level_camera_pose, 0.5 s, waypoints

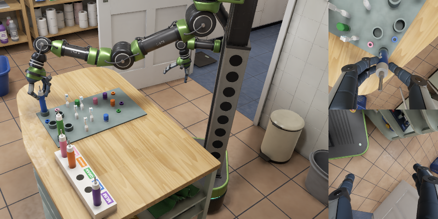R 140 1047 1795, -36 93 4, -92 -36 11, 126, tips 0 -75 146, 12 74 147, -12 74 147. L -514 862 1237, 2 100 4, -50 5 -86, 19, tips 0 19 145, 12 -17 146, -12 -18 146. Base. Camera 1806, 4 59 81, 100 -6 0
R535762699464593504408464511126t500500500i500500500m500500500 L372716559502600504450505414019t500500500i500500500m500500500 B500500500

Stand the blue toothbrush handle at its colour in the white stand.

R535762699463593504408463511126 L372711559502600504450505414003t500488496i500508497m500511497 B501500500
